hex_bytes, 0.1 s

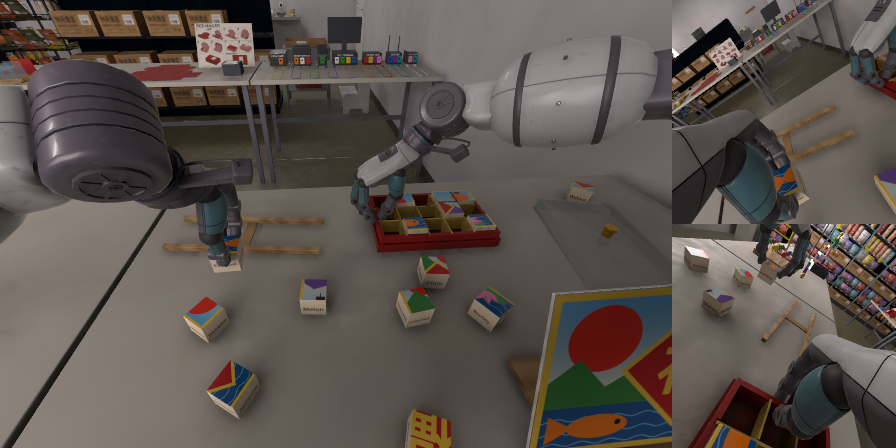R 90 389 511, 0 100 0, -100 0 -3, 3, tips 21 45 153, 30 67 154, 6 69 154. L -177 310 333, 0 100 0, 13 0 -99, 40, tips 20 -28 153, 30 -88 154, 5 -88 154. Base. Camera 430, 0 63 77, 100 0 0

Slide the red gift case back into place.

8278828008078007E5FFF800800800800800800800800800800800800800800800CA0800800800800800800800800800800800800
